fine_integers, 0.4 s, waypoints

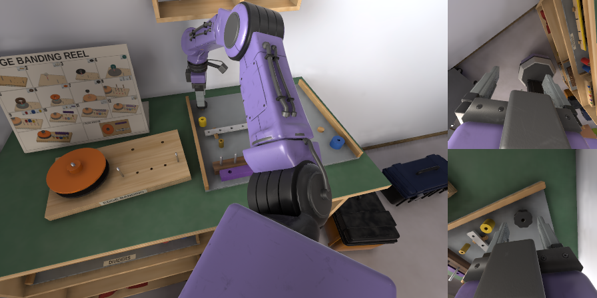R 483 -629 866, 0 1 -100, 49 -87 -1, 61. L 428 276 950, 0 0 -100, 0 -100 0, 94. Base. Head -62 51. Camera 86 -68 1384, 30 -56 -78, -88 -47 0
48309,-62921,86568,-30340,-7935,9,6137,42819,27647,95036,-31414,4,-4,9400,0,0,0,-10835,8863

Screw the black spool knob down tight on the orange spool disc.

48303,-63079,83281,-30341,-8206,-17,6136,42802,27704,95027,-31413,7,-15,9400,5,1,3,-10833,8863
